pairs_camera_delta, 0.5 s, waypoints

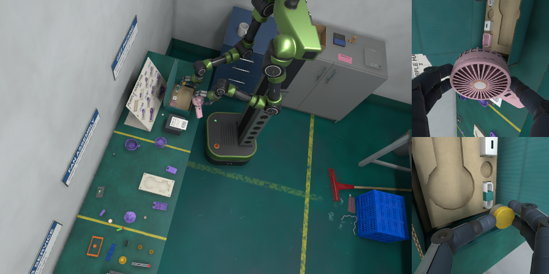R -140 -388 2164, -67 24 71, -73 -39 -56, 19, tips 0 11 133, 12 47 148, -12 49 148. L -43 -254 1959, -81 9 58, 54 50 68, 74, tips 0 47 145, 12 -44 147, -12 -45 147. Base. Camera 2666, 14 -43 -89

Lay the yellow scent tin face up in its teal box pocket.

R: position x=-58 y=+69 z=+22 rotation rx=-2.9 ry=+7.5 rz=+1.4 grip=-14 thumb thumb_x=+0 thumb_y=+3 thumb_z=-2 index index_x=+0 index_y=-4 index_z=+0 middle middle_x=+0 middle_y=-5 middle_z=+0 | L: position x=+0 y=+0 z=+0 rotation rx=-0.3 ry=-0.1 rz=+0.1 grip=-15 thumb thumb_x=+0 thumb_y=-16 thumb_z=-2 index index_x=+0 index_y=+13 index_z=-1 middle middle_x=+0 middle_y=+13 middle_z=-1
